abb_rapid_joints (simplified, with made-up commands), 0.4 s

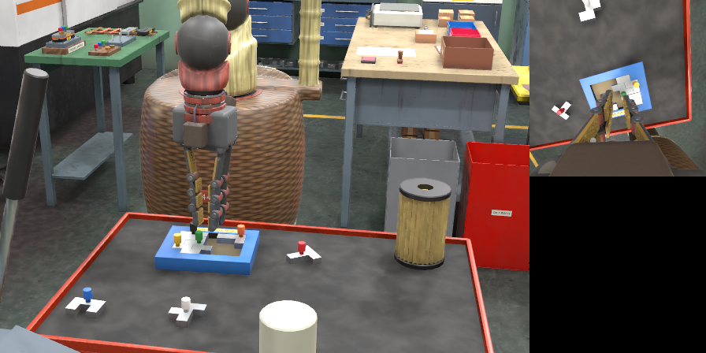R joints -7 13 33 103 0 30 20, 522 57 74, 1 0 -100, -24 -97 -1, 20. Torso joints 290. Camera 1613 264 559, -93 -10 -35, -11 99 1
MoveAbsJ [-6.5,13.4,33.0,103.0,0.3,29.8,20.2], v10, fine, tool0;
g_MoveTo 19.9;
Set_torso [289.5];

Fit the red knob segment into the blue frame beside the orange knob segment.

MoveAbsJ [-17.3,15.1,32.0,100.4,0.1,31.8,46.8], v300, fine, tool0;
g_MoveTo 33.9;
